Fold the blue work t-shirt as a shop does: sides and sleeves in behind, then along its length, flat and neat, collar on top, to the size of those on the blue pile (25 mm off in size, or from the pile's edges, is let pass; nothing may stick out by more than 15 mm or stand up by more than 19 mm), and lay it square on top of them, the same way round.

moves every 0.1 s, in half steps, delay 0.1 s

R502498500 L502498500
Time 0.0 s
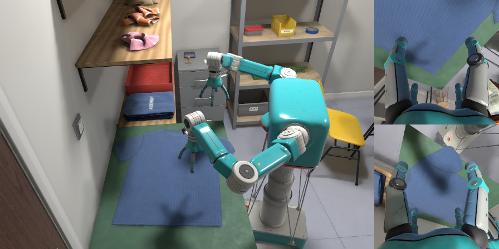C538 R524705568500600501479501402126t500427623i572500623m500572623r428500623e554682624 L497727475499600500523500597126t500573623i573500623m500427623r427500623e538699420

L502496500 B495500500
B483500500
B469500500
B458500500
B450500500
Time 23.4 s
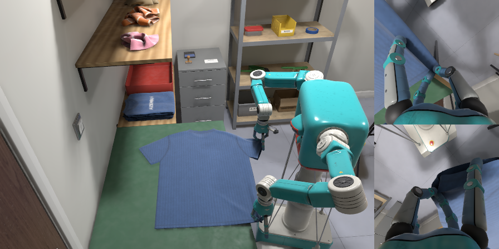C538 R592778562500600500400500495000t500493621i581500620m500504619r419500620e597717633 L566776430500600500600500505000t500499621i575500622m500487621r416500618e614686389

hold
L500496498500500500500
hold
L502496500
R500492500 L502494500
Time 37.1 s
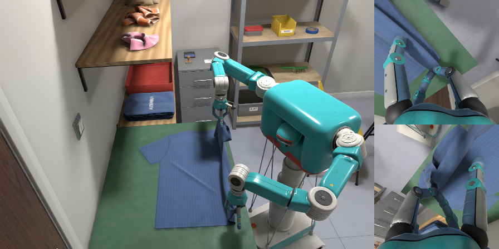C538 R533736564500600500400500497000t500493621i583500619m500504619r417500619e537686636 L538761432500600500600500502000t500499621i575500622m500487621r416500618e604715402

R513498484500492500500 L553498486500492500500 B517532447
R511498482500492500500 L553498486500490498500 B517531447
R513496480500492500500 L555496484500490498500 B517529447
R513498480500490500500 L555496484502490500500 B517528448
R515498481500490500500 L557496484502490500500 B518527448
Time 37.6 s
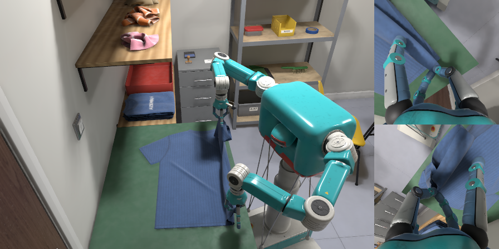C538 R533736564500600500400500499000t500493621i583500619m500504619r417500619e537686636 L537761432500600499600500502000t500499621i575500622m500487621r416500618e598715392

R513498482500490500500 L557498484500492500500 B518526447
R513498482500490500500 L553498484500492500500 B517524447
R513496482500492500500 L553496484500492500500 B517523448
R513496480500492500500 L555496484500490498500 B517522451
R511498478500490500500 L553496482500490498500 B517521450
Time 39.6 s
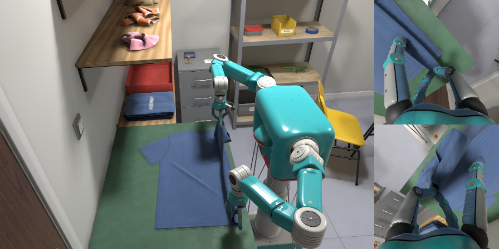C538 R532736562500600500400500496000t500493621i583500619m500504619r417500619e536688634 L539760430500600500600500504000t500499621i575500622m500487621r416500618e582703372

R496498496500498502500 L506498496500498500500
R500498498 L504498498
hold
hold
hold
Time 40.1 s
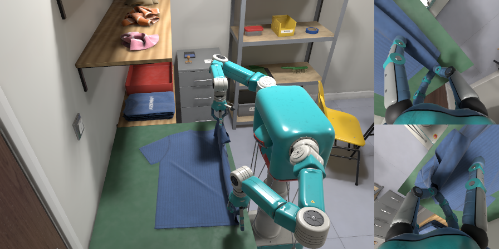C538 R531736561499600500400499495000t500493621i583500619m500504619r417500619e535688633 L540761429500600500600500505000t500499621i575500622m500487621r416500618e584702372

B500500500
R502498500
hold
hold
hold
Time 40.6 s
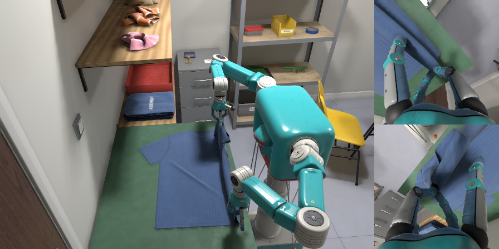C538 R531737561499600500400499495000t500493621i583500619m500504619r417500619e535688633 L540761429500600500600500505000t500499621i575500622m500487621r416500618e584702372

hold
hold
hold
L502498500
hold
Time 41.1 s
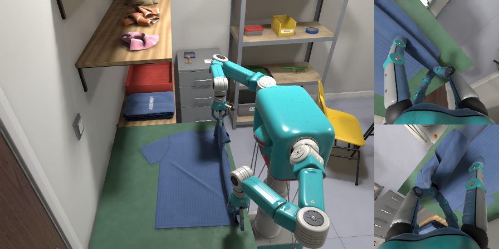C538 R531737561499600500400499495000t500493621i583500619m500504619r417500619e535688633 L540761429500600500600500505000t500499621i575500622m500487621r416500618e584702372

hold
hold
hold
hold
hold
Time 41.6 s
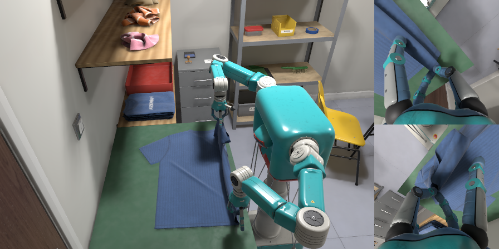C538 R531737561499600500400499495000t500493621i583500619m500504619r417500619e535688633 L540761429500600500600500505000t500499621i575500622m500487621r416500618e584702372

hold
hold
hold
hold
hold
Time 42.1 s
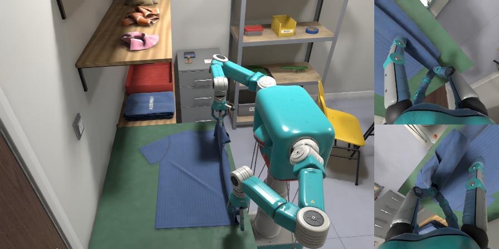C538 R531737561499600500400499495000t500493621i583500619m500504619r417500619e535688633 L540761429500600500600500505000t500499621i575500622m500487621r416500618e584702372

hold
hold
hold
hold
hold
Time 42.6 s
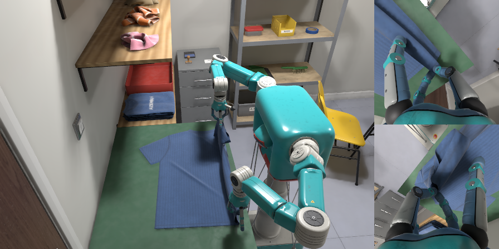C538 R531737561499600500400499495000t500493621i583500619m500504619r417500619e535688633 L540761429500600500600500505000t500499621i575500622m500487621r416500618e584702372

R488498500500500496500 L496498500500500496500
R476500501500500492500 L490500500500500492500
R464504503500500490500 L484502497500500490500
R456506502502500488500 L480502497500500488500
R452510500503500484500 L480504497501498484500
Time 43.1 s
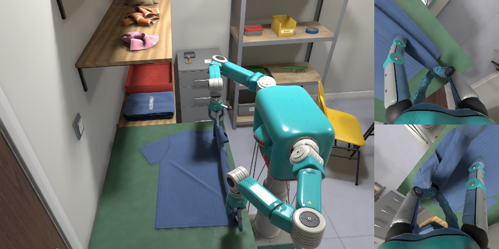C538 R526737561505600500400505495000t500492621i583500619m500504619r417500619e534690632 L538762429505600500600495505000t500499621i575500622m500487621r416500618e581704372

R448514500501500482500 L478506499501498482500
R448522500501500482500 L478508499501500482500
R450526500501500482500 L478510499501500482500
R452530498501500480500 L480512499501500480500
R456536498503500480500 L482512499501500480500
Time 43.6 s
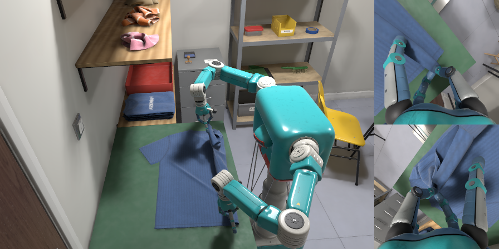C538 R512743561522598501403522495000t500492621i583500619m500504619r417500619e529696627 L532764429522598501597478505000t500499621i575500622m500487621r416500618e571710376

R458538498503500482500 L482514499501500482500
R462538499501500484500 L484514499503500482500
R468536499501500484500 L486512499503500484500
R472534501503500486500 L488512500501500486500e473502517
R478528499500500490500 L492510500500500488500e479498513
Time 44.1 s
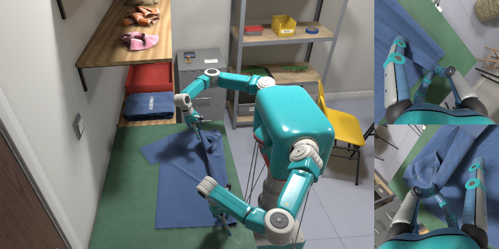C538 R501754561539592502408539495000t500492621i583500619m500504619r417500619e524704617 L527769429539592502592461505000t500499622i575500622m500488621r416500618e563716382

R486520499500500492500 L496506500500500492500e486498509
R494510500 L500502500e492498506
hold
hold
hold
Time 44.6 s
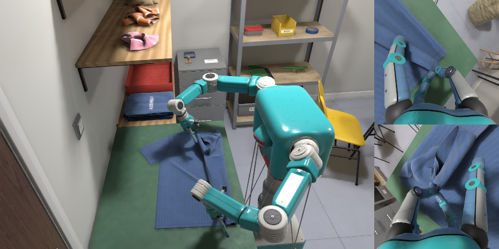C538 R497759561545589502411545496000t500492621i583500619m500504619r417500619e522708612 L526771429545589502589455505000t500499621i575500622m500489621r416500618e560715384

L502496500500500500500
hold
hold
hold
hold
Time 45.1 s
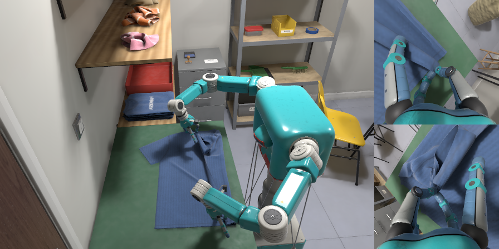C538 R497759561545589502411545496000t500492621i583500619m500504619r417500619e522708612 L526771429545589502589455505000t500500621i575500622m500489621r416500618e560716384

hold
hold
hold
hold
hold
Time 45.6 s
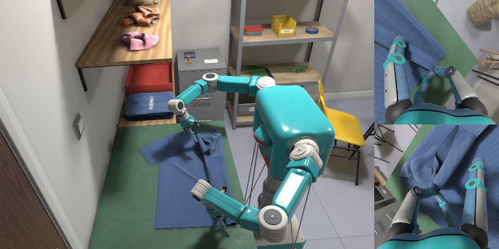C538 R497759561545589502411545496000t500492621i583500619m500504619r417500619e522708612 L526771429545589502589455505000t500500621i575500622m500489621r416500618e560716384

R504484500500500502500 L502490500500500502500
R506470500500500504500e502472508 L504482500500500504500
R510458500500500508500e504452512 L506472502500500506500
R516450501500498508500 L508470500500500508500
R520446501498498510500 L510470500500500510500
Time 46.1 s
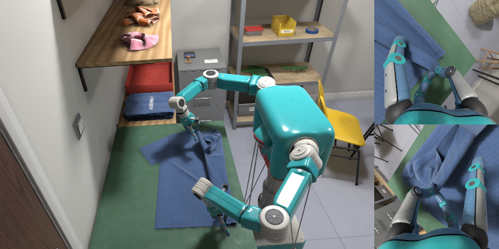C538 R498754561542591502410542495000t500492621i583500619m500504619r417500619e523702614 L526768429543590502590457505000t500499621i575500622m500489621r416500618e561714383

R524448499500500510500 L514472503500500512500
R528448499500500512500 L514472503500500512500
R534452501500500512500 L516478501500500512500
R540454502500500512500 L518482501500500512500
R546458500498500512500 L520482501498500512500
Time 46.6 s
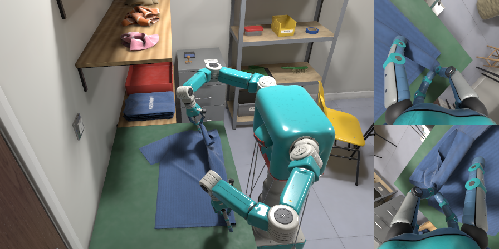C538 R505741561532595502406532495000t500492621i583500619m500504619r417500619e526694620 L529761429533594502594467505000t500499621i575500622m500489621r416500618e566709379

R552460500498500512500 L524484501497500514500
R556464502500500512500 L526486501499500514500
R558472502500500512500 L526490501500500512500
R558480500500500512500e521474523 L526492501500500510500
R558486500500500512500 L528496501500500508500
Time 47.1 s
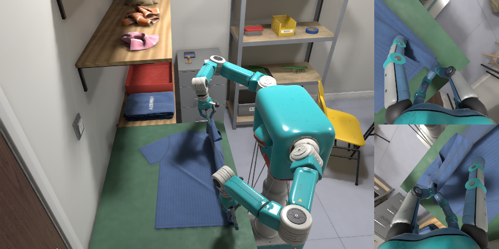C538 R519732561520598501402521494000t500492621i583500619m500504619r417500619e531687628 L535759429521598501598479505000t500499621i575500622m500489621r416500618e573704375

R560490500500500508500 L530498501
R560494500498500508500 L530500501500500502500
R560496502498500508500 L530502501
R558498500500500506500 L532506501
R556502500500500504500e502500500 L532508501
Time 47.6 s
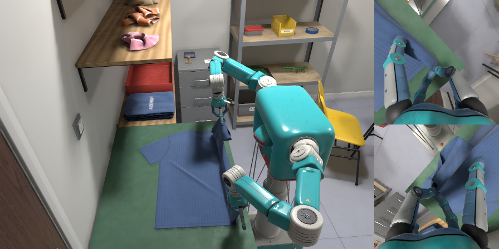C538 R534731561511599500401511494000t500492621i583500619m500504619r417500619e536682632 L543759429517599500598483505000t500499621i575500622m500489621r416500618e580701373

R550510500e498508500 L528514501500500502500
R542518500 L524518501
R532518499 L522518501
R524514499 L518514501
R514506501
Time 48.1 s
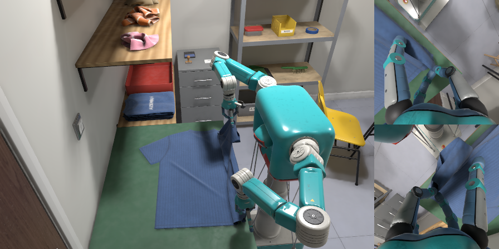C538 R547735561509600500401509494000t500492621i583500619m500504619r417500619e536683632 L550764429516599501599484505000t500499621i575500622m500489621r416500618e584701371

hold
R502496500 L500498502
R502496500
L502496500
hold
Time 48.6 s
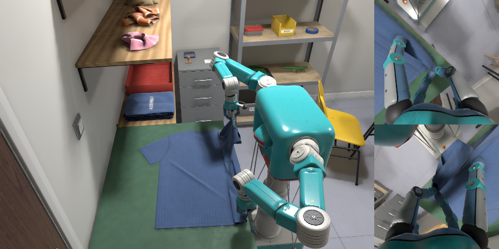C538 R548736561509600500401509494000t500492621i583500619m500504619r417500619e535684632 L551765430516599501599484505000t500499621i575500622m500489621r416500618e585701371

R494488500 L490488500
R486476499 L476480499
R476468501 L466474499
R466468503500502498500 L460470498
R454476500500502496500 L460478496
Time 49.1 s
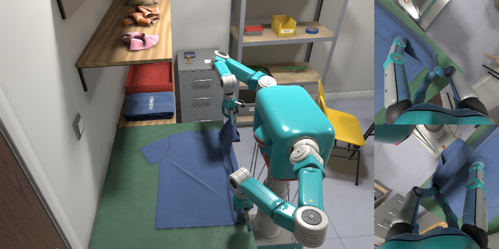C538 R545732561509600500401509494000t500492621i583500619m500504619r417500619e536682632 L546762430516599501599484505000t500499621i575500622m500489621r416500618e582701372

R444488500500500496500 L464488499
R438498500500500496500 L468496499
R434504499502500494500 L474500499
R434508497502500494500 L476502499500500498500
R436512496500500494500 L476504497502500496500
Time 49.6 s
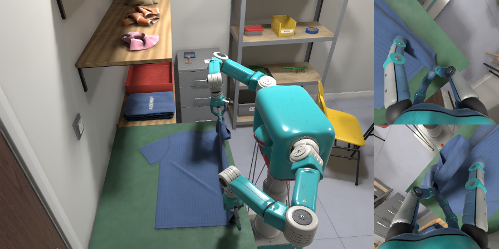C538 R530730561514599501401514495000t500492621i583500619m500504619r417500619e534685631 L537759429516599501599484505000t500499621i575500622m500489621r416500618e576704374

R438518498500500492500 L476506499502500494500
R438522500500500490500 L476506499500500490500
R440526500500500490500 L476508499500500490500
R442530498500500490500 L476510499500500490500e471510515
R446534498500500490500 L478512499500500488500
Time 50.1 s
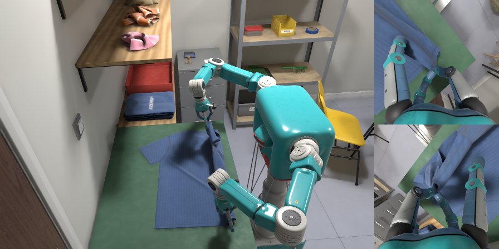C538 R512736561523597501403523495000t500492621i583500619m500504619r417500619e529691625 L530762429523597502597477505000t500499621i575500622m500489621r416500618e569708377

R448538498502500490500 L478514499500500488500
R452540498502500490500 L480516499500500488500
R454544498500500490500 L482516499500500490500
R460548498500500490500 L484516499500500490500
R462550501500500490500 L486518499500500490500
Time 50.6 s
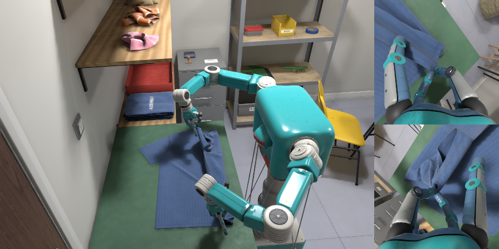C538 R498748560534594502406534495000t500492621i583500619m500504619r417500619e524699616 L524767429534594502594466505000t500499621i575500622m500489621r416500618e562712382

R466552499500500490500 L488520500500500490500
R470556499500500492500 L490520500500500492500
R476554499500500496500 L492518500500500494500
R482548499e493520474 L494518500
R488540500500500500500 L496516500
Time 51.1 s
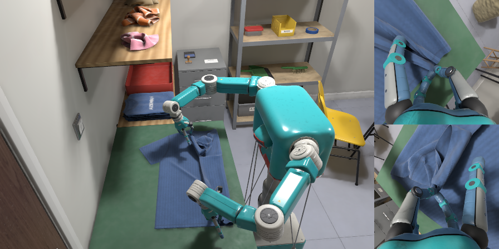C538 R488763560542591502409542495000t500492621i583500619m500504619r417500619e520708606 L520773429542591503590458505000t500499621i575500622m500489621r416500618e557717386

R492530500 L498512500
R498518500
hold
L502498500
R502496500
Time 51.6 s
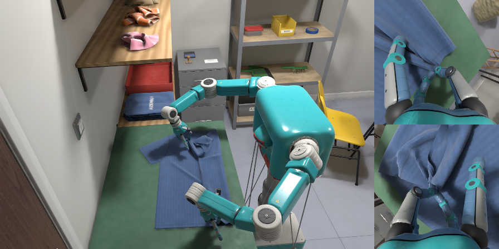C538 R486771560542591502409542495000t500492621i583500619m500504619r417500619e520711603 L519776429542590503590457505000t500499621i575500622m500489621r416500618e556718387

hold
hold
hold
R506482500500500504500 L502490500500500504500
R510466498500498506500 L502484500500500506500
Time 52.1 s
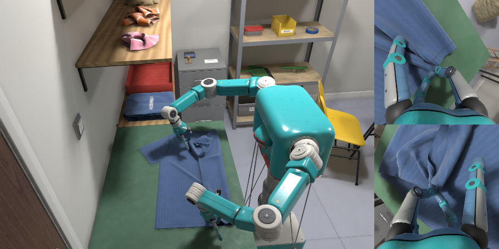C538 R486771560542591502409542495000t500492621i583500619m500504619r417500619e520711603 L519776429542591503590458505000t500499621i575500622m500489621r416500618e556718387

R514450499500500510500 L504478500498500510500
R520440497500500512500 L506476502498500512500
R526434495500500512500 L506472502499500514500
R532432495499500514500 L506472502499500514500
R538430495499500514500 L508474500499500514500
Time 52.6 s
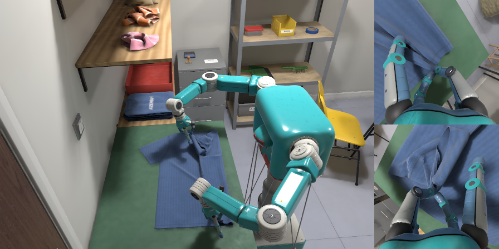C538 R490758559533594502406533495000t500492621i583500619m500504619r417500619e521704610 L519771429533594502594467505000t500499621i575500622m500489621r416500618e559715384

R544434498499500514500e515458535 L510476500499500514500e510490492
R546442498498500512500e517460533 L510478500499500514500e519484487
R544452498498500510500 L510482500500500512500
R538460499500500510500 L510482500500500510500
R530470501500500506500 L508488500500500508500
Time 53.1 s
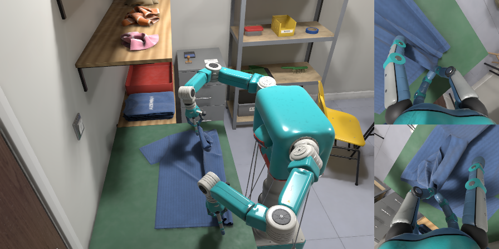C538 R501742558521598501402521494000t500492621i583500619m500504619r417500619e526694619 L521765429521598501598479505000t500499621i575500622m500489621r416500618e564710380

R516482501500500502500 L504492500
R506492500
hold
hold
hold
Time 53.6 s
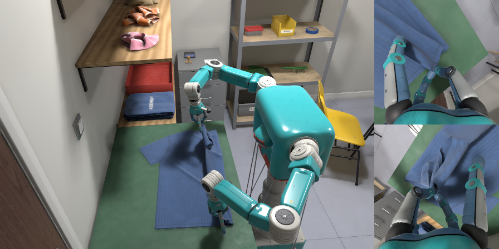C538 R505739558518598501402518494000t500492621i583500619m500504619r417500619e527691621 L522764429518598501598482505000t500499621i575500622m500489621r416500618e566709379

B495500500
B483500500
B468500500
B456500500
B450500500
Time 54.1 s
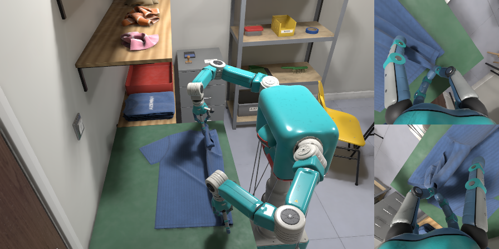C538 R512739558518598501402518494000t500492621i583500619m500504619r417500619e535691622 L529764429518598501598482505000t500499621i575500622m500489621r416500618e574709380

B451500500
B457500500
B468500500
B484500500
hold
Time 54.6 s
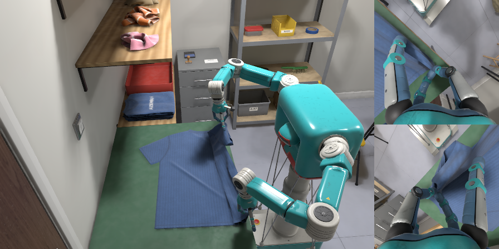C538 R537738560517598501402517494000t500492621i583500619m500504619r417500619e558692623 L554764431517598501598483505000t500499621i575500622m500489621r416500618e597709381

R492500500500500500500
hold
hold
hold
hold
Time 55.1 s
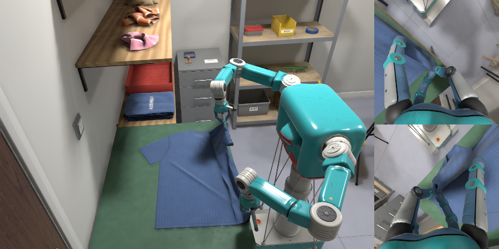C538 R538738560517599501402517494000t500492621i583500619m500504619r417500619e559691623 L555764431518598501598482505000t500499621i575500622m500489621r416500618e598709381

B500500500
hold
R504496500
hold
hold
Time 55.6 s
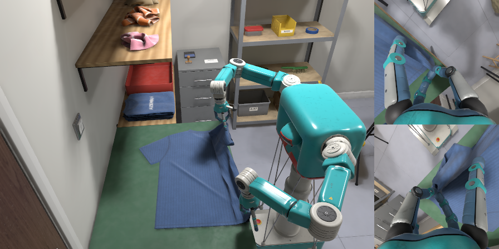C538 R537739560517599501402517494000t500492621i583500619m500504619r417500619e559691623 L555764431518598501598482505000t500499621i575500622m500489621r416500618e598709381

hold
hold
hold
hold
hold
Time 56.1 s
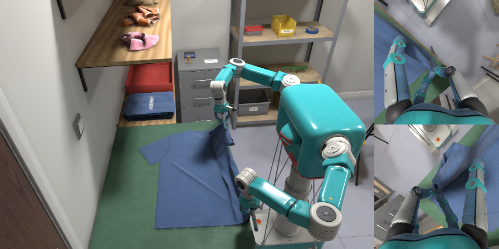C538 R537739560517598501402517494000t500492621i583500619m500504619r417500619e559692623 L554764431518598501598482505000t500499621i575500622m500489621r416500618e598709381

hold
hold
hold
hold
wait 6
R514498501 L504498500
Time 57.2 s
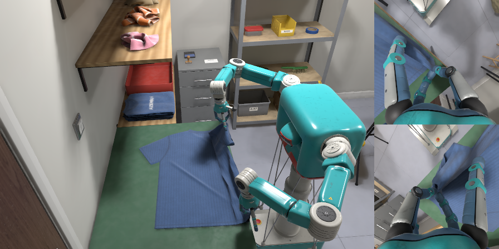C538 R537739560517598501402517494000t500492621i583500619m500504619r417500619e559692623 L554764431518598501598482505000t500499621i575500622m500489621r416500618e598709381

R528500501500500502500 L508500500500500502500
R540500502 L512502500500500504500
R548502502500500502500 L512502498500500506500
R552508500500500502500 L512502498500500506500
R554512500 L514502501500500506500
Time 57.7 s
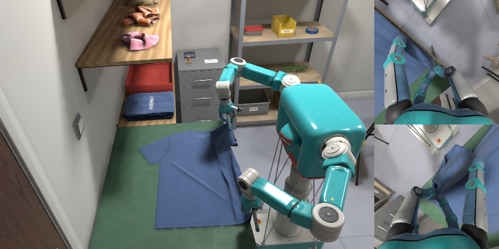C538 R545740560516599501401516494000t500492621i583500619m500504619r417500619e561692627 L556765431515599501599485505000t500499621i575500622m500489621r416500618e600709380

R556516502498500502500 L514504501500500506500
R554518504 L512504500500500506500
R550522502 L512504498
R544526502500500498500 L512504498498500504500
R542534502502500496500 L510506500
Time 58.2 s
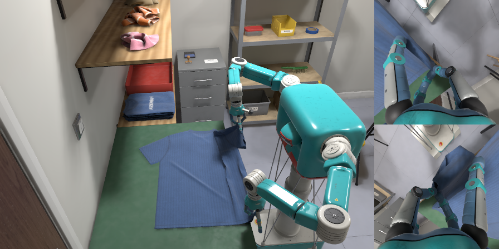C538 R559745560514599500401514494000t500492621i583500619m500504619r417500619e563694631 L559767431510599501599490505000t500499621i575500622m500489621r416500618e604709378

R542540504500500496500 L510504500500500504500
R540542504500500496500 L510504500
R540544502 L510504500500500504500
R538544501500500496500 L510506500
R540544502 L510508500500500502500
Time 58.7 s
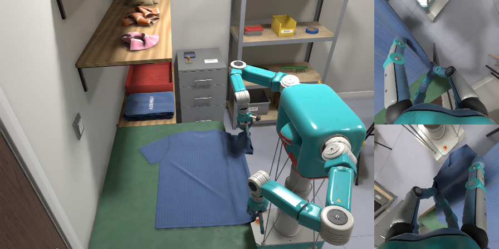C538 R571757561517598501402517494000t500492621i583500619m500504619r417500619e563700632 L561770431507600500600493505000t500499621i575500622m500489621r416500618e606709377

R540542502500500496500 L510508500500500504500
R542540504500500496500 L510508500500500504500
R542538504500500496500 L510508500500500504500
R542538502 L510510500500500504500
R538534501500500498500 L508510498500500506500
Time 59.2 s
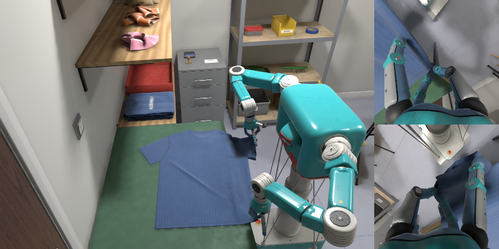C538 R582769561522598501403522494000t500492621i583500619m500504619r417500619e564709632 L564773431504600500600496505000t500499621i575500622m500489621r416500618e609709376

R534530501500500496500 L508508498
R528524501e500518496 L508506500500500502500
R520518501500500498500 L506504500500500502500
R512508500
hold
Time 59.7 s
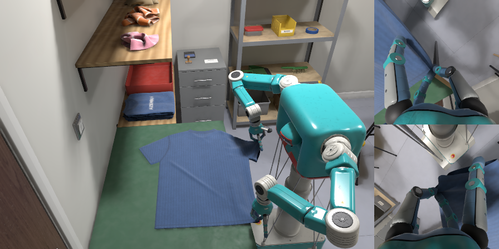C538 R590778561524597501403524494000t500492621i583500619m500504619r417500619e564716631 L565776430501600500600499505000t500499621i575500622m500489621r416500618e611710375

hold
hold
hold
R494488502 L498494500
R486478501500502502500 L494492500
R478468499500502504500 L492490500500500498500
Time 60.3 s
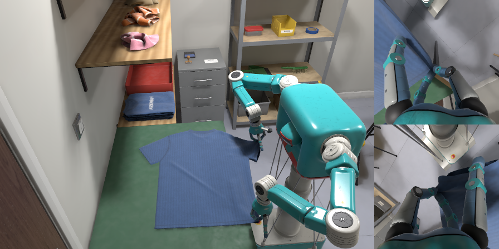C538 R590777562524597501403524495000t500492621i583500619m500504619r417500619e564715631 L565776430500600500600500505000t500499621i575500622m500489621r416500618e611710375

R472462497500500504500 L490488500
R468458499500500504500 L486486501500500496500
R464454499500500506500 L486484501
R462454499500500506500 L486484499500498496500
R464454499500500506500 L486486499
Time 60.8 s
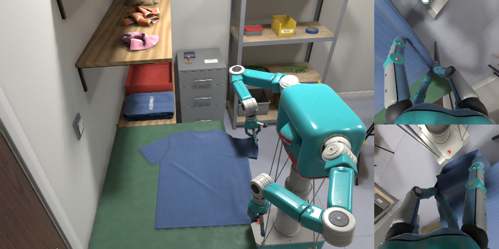C538 R580767561519598501402520495000t500492621i583500619m500504619r417500619e563707632 L561773430503600500600497505000t500499621i575500622m500489621r416500618e608710377

R462452499500500506500 L484486497500500496500
R462452501500500504500 L486486497
R464452499500500504500 L486486499500500496500
R462452499500500506500 L486486499
R462454499500500506500 L484486499500500496500
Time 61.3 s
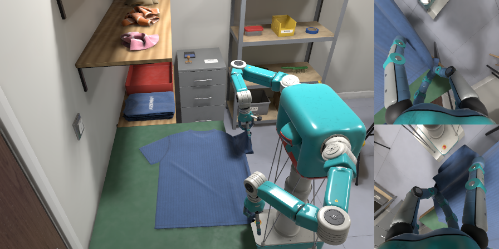C538 R570755561515599501401515495000t500492621i583500619m500504619r417500619e564699632 L557770430507600500600493506000t500499621i575500622m500489621r416500618e604710378

R462456499500500504500 L484486499
R460458498500500504500 L484486499500500496500
R458460498500500506500 L484486497
R456460498 L482486497500500496500
R452462500500500504500 L482488499500500494500
